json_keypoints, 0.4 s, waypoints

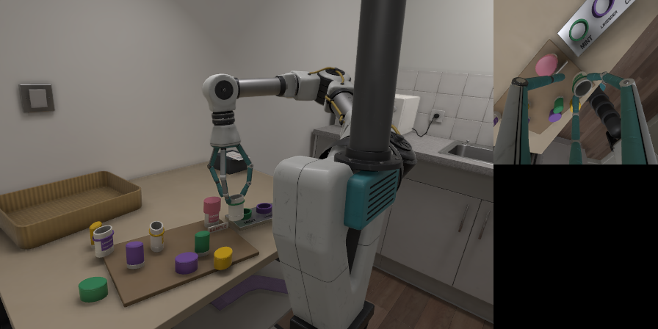R 409 -152 135, -14 -6 -99, -99 -7 14, 52, tips 0 -32 199, 28 17 200, -28 16 199. Camera -140 418 497, 62 -71 -32, -74 -67 6
{"arm": {"points": [426.0, -144.6, 253.8, 445.0, -149.4, 130.0, 373.7, -154.2, 140.3], "thumb": [0.0, -32.4, 199.1], "index": [27.9, 16.7, 199.9], "middle": [-28.2, 16.1, 199.3]}}

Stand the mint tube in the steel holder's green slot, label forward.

{"arm": {"points": [418.7, -155.7, 255.7, 435.8, -150.5, 132.2, 380.1, -189.6, 142.0], "thumb": [0.0, -32.6, 199.1], "index": [24.2, 16.2, 199.4], "middle": [-25.8, 15.8, 199.5]}}
